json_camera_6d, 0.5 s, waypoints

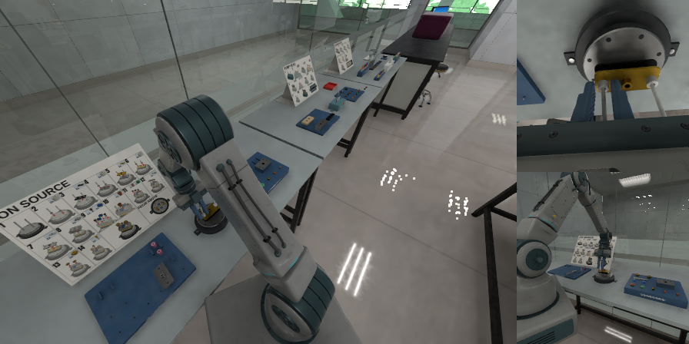R -213 158 717, 29 82 50, 62 -56 55, 19. Base. Camera 698, 0 -70 -71
{"arm": {"position": [-0.213, 0.158, 0.717], "rotation": [-0.730, -0.155, 0.666, 0.621, -0.558, 0.551], "gripper": 0.019}, "base": [0.000, 0.000, 0.000]}

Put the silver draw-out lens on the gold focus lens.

{"arm": {"position": [-0.213, 0.126, 0.685], "rotation": [-0.730, -0.155, 0.666, 0.621, -0.557, 0.551], "gripper": 0.019}, "base": [0.000, 0.000, 0.000]}
